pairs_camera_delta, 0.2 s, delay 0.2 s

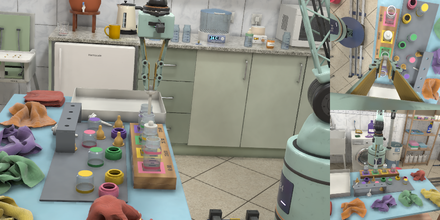R -48 -95 1645, -8 95 32, -99 -4 -11, 16. Base. Camera 683, 8 -95 -31

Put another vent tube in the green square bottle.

position x=-5 y=+53 z=+18 rotation rx=+0.0 ry=+0.0 rz=+0.1 grip=-6 | base forward=+0 left=+0 turn_left=+0.0
